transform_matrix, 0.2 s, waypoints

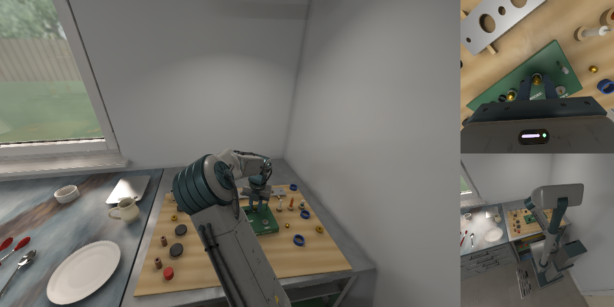R 542 -49 970, 1 0 -100, -47 -88 0, 26. Base. Camera 14 137 1539, 87 -13 -48, -14 -99 0
matrix: 0.881 -0.472 0.012 0.542 -0.472 -0.881 -0.001 -0.049 0.011 -0.005 -1.000 0.970; gripper: 0.026
base: 0.000 0.000 0.000

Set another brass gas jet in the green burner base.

matrix: 0.881 -0.473 0.013 0.542 -0.473 -0.881 0.000 -0.050 0.011 -0.006 -1.000 0.970; gripper: 0.028
